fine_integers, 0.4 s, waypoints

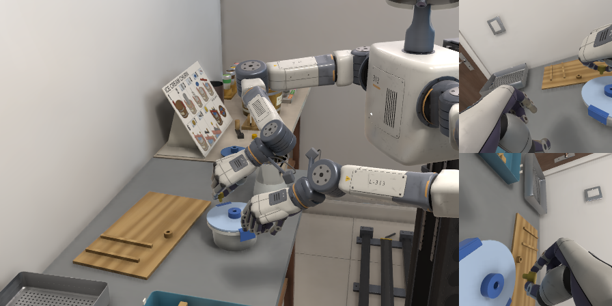R 570 -40 144, 26 -52 -82, 93 37 6, 7, tips 15 31 124, 15 61 125, 7 45 62, -10 43 55, -22 42 51. L 531 182 162, 11 -35 -93, -96 20 -19, 31, tips 15 -15 124, 15 -78 125, 6 -43 75, -10 -40 66, -22 -39 60. Base. Camera 843 1175 799, -22 -89 -40, -97 25 -3
57012,-3961,14414,14582,21223,-3964,698,1542,3100,12386,1546,6059,12537,692,4538,6230,-1047,4341,5547,-2200,4202,5064,53093,18217,16191,18318,-23369,5265,3090,1501,-1500,12449,1486,-7839,12500,606,-4340,7463,-982,-4012,6643,-2158,-3922,5993,0,0,0

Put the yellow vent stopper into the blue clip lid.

53508,-2673,12685,12861,20223,-5539,0,1744,4399,12007,1841,4663,12072,689,4541,6222,-1071,4376,5522,-2156,4197,5062,53085,18213,16187,18317,-23366,5272,3094,1429,-1501,12449,1481,-7842,12497,603,-4341,7474,-986,-4014,6647,-2053,-3935,5920,0,-1,0
